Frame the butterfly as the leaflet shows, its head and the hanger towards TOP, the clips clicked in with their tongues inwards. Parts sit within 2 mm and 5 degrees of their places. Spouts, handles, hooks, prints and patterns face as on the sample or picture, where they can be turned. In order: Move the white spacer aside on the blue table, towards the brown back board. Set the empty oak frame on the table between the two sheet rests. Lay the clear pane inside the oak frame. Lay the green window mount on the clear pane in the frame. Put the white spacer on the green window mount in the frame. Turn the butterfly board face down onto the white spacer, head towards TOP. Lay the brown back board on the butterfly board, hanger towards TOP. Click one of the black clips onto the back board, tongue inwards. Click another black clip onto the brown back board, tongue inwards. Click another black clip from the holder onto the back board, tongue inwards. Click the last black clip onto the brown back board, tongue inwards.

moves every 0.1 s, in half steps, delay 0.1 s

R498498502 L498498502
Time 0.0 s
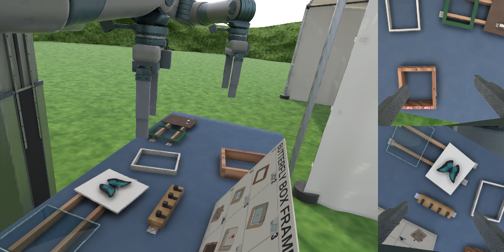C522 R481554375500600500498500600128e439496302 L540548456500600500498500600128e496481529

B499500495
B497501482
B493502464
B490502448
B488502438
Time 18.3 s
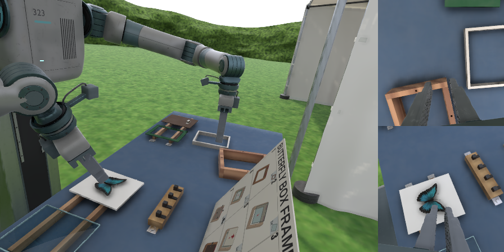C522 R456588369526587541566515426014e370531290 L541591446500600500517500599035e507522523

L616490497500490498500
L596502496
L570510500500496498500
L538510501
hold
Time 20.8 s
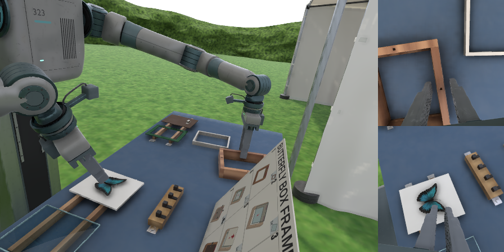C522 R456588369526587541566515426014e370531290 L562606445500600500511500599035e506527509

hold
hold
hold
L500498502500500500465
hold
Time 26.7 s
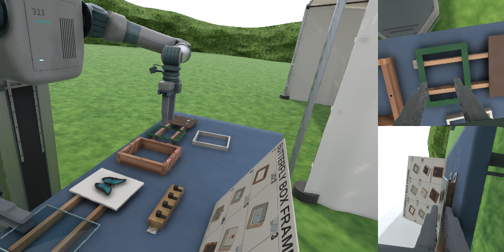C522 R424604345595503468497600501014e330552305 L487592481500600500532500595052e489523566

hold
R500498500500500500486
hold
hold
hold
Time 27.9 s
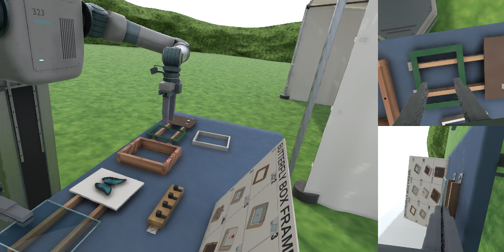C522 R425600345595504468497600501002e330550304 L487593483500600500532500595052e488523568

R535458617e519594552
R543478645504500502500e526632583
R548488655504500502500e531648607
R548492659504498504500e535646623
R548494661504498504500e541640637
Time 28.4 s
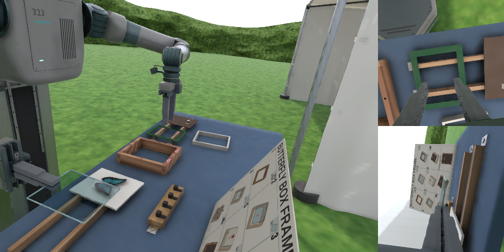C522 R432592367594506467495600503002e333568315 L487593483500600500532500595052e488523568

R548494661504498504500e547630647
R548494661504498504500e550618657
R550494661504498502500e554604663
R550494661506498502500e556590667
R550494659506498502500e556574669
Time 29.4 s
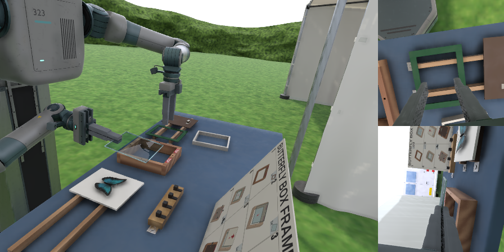C522 R451592431594512468490599508002e353607379 L487593483500600500532500595052e488523568

R511504542
hold
hold
R498500500
hold
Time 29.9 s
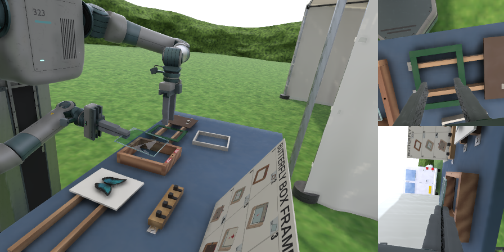C522 R455593441594512468490599509002e356608389 L487593483500600500532500595052e488523567

hold
hold
hold
R498498496
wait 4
R496504498
R496510498502500500500
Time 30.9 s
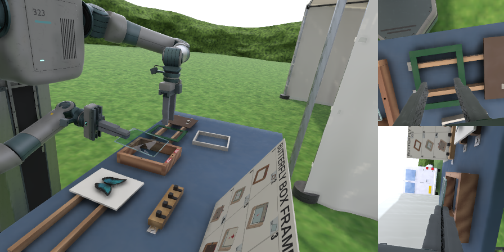C522 R455593440594512468490599509002e356608388 L487593483500600500532500595052e488523567

R496514500
R498514500502500502500
R498512498
R496508494
R496506494498500500500
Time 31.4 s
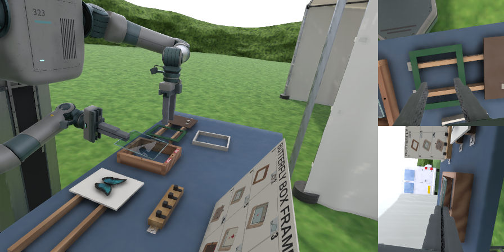C522 R454595440594513469489599509002e355608388 L487593483500600500532500595052e488523567

R496504496494500502500
R498504498492500502500
R498504498492500502500
R500504498496500504500
R500504498500500506500
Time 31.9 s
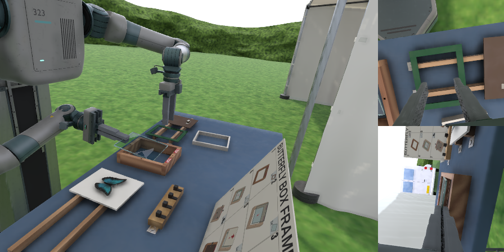C522 R454597440594514468488599506002e355608387 L487593483500600500532500595052e488523567

R500504498502500510500
R500506500504500512500
R502506500504500514500e506500508
R502506500506500514500
R502506498504500512500
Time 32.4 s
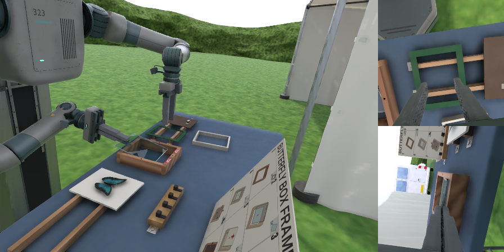C522 R455598440593520468481598507002e355608389 L487593483500600500532500595052e488523567

R500504498504500510500
hold
R498500500502500502510
R498500500
hold
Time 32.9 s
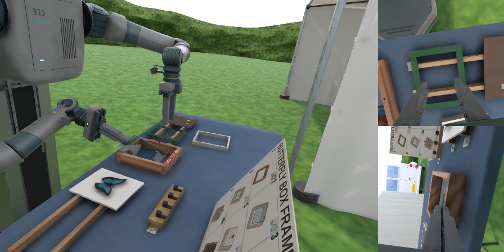C522 R455599440591527469474596509012e355608390 L487593483500600500532500595052e488523567

hold
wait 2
R488496502 L498508498
R480494506 L498520496
R472490507 L498536494
R472488507 L500544494
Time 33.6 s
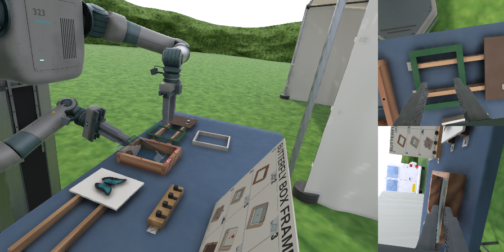C522 R453599440591527469475596509012e353607390 L487595483500600500532500595052e488525567

R482486502500500500500 L500546496
R494484498 L498544498
R510486492 L498538498
R520490490 L498532498
R528496489
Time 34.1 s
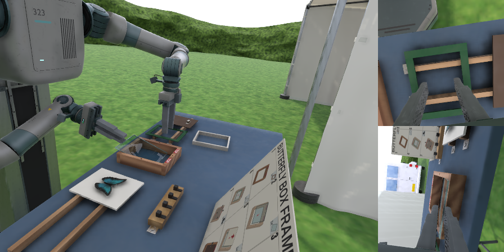C522 R451597441591527469474596509012e352607391 L487603482500600500532500595052e487529566

R528498489e528504493
R524500489
R518500490
R514500492
R514500494
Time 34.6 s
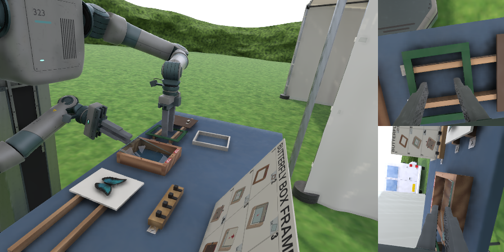C522 R457596438591527469474596509012e357608390 L487606482500600500532500595052e487530566

R514500494
R516500494 L498500498500502500523
hold
hold
R500498498 L498498500500500500500
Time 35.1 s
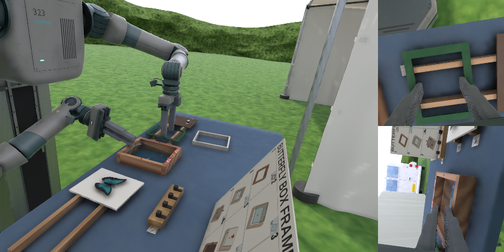C522 R460597438591527469474596509012e359608390 L487606482500600500532500595072e487530566

hold
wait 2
L498498498
L498498496
hold
hold
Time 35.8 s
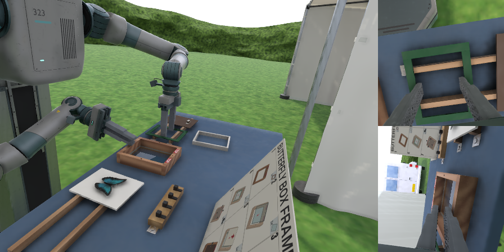C522 R460597437591527469474596509012e359608390 L487606482500600500532500595072e487530566

hold
hold
R486492504 L498484500
R472486505 L496470496
R446476505500500498500 L494444484
R426470494498500496500e454496489 L491430464e529472469
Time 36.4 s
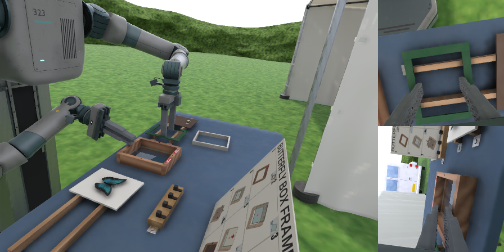C522 R459596438591527469474596509012e358608390 L487604482500600500532500595072e487529566

R419472456496502488500e445492447 L484438426498500498500e548486431
R424480416494504484504e444484403 L479458389496500498500e559504393
R433492380492504480500e443474365 L473482361e561524363
R439500363492506480500e446462347 L472494349496500498500e556530349
R441510355494506484500e446452343 L470500347496500498500
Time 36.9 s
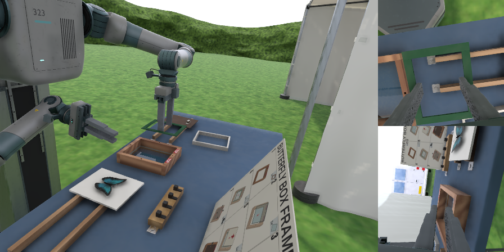C522 R445592428592520468481598507016e347606378 L484594467501600498532501595072e496528551

R443518355494506490500e450442347 L469502353494500498500
R447522363498506496500e453436359 L471508365
R453522375e459432375 L475512383
R462518403500504500500e468442405 L480514412
R474514431500504500500 L485512438
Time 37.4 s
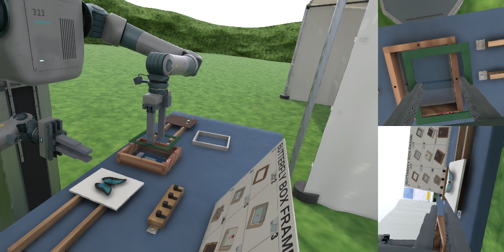C522 R433595398593513464488599505016e335591343 L479596436502600496532503595072e504535517

R485508464 L491508466
R492502484
hold
hold
hold
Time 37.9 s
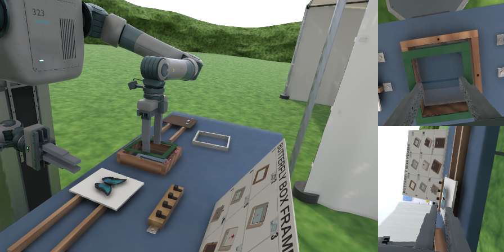C522 R431597391592512463488599505016e334588339 L477597430502600496532504595072e504536513

hold
hold
R500498504 L500498502
hold
R500498504
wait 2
L498504504
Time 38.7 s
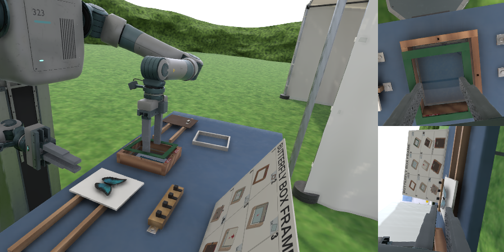C522 R431597391592513463488599505016e334589339 L478597430502600495532504595072e504536513

L496510508
L496514510
L494514510
L494512512
L494508512
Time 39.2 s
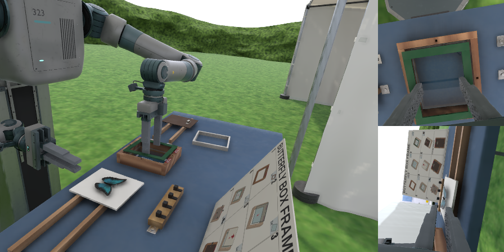C522 R431597391592513463488599505016e334589339 L477600431502600495532504595072e503537514

L496506510502500500500
L498506506504500502500
L498506502506500502500
L498506500508500502500
L500510500
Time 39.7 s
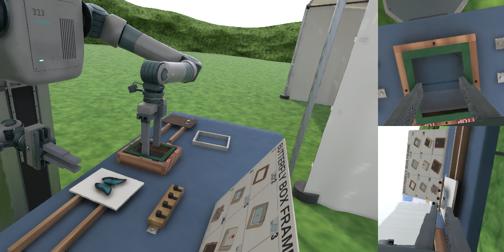C522 R431597391592513463488599505016e334589339 L476601432501600498532502595072e503538514

L500516500
L500526500
L500532500
L500532500
L498524500
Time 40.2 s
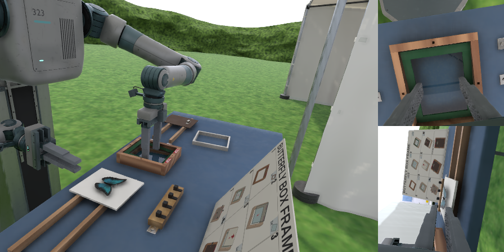C522 R431597391592513463488599505016e334589339 L477606432500600500532500595071e502540513

L498514500
hold
hold
L498502502500500502500
hold
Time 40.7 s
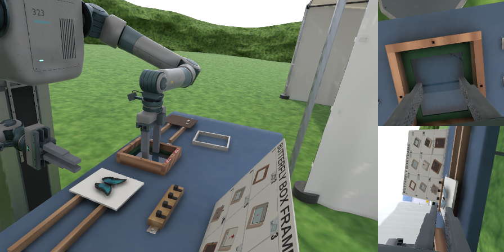C522 R431597391592513463488599505016e334589339 L477608432501600499532500595071e502542513

L498500502500500502490
L498500502500500502490
L498500502500500502497
hold
hold
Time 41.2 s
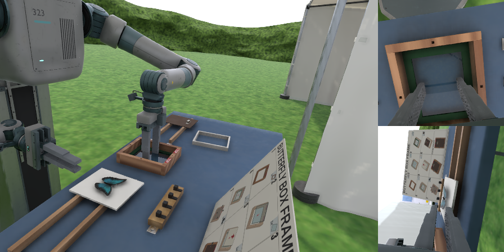C522 R431597391592513463488599505016e334589339 L477608432500600500532500595058e501542513

hold
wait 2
L500482500
L502460502
L510428508
L525410523500498500510
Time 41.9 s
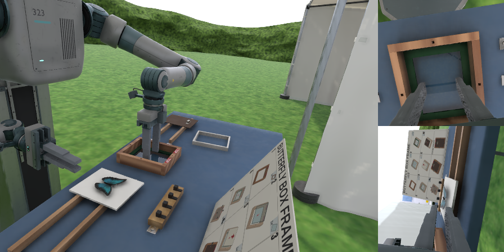C522 R431597391592513463488599505016e334589339 L477603432500600500532500595059e502539513

L561420551500496500500
L596448578500494500500e506440598
L624474601500494500500e493450624
L635488609500494500500
L639494613502494500500
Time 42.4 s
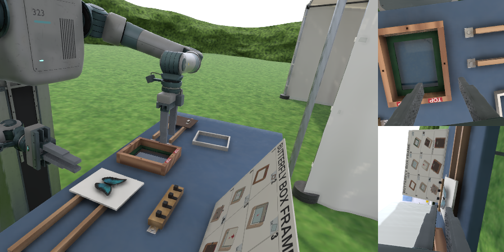C522 R431597391592513463488599505016e334589339 L493593445500600499529500596069e504530526

L639496613502494500500
L639498613502492500500
L637498611
L630506603500494498500
L614512593e483484546
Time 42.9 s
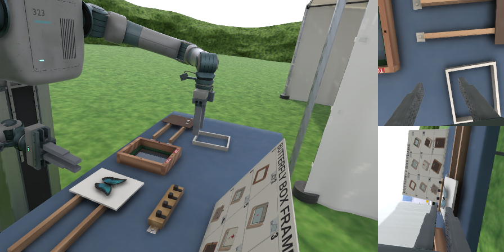C522 R431597391592513463488599505016e334589339 L521593467499600500525500597069e499524547

L588516572
L563516552
L535512531
L516506514
hold
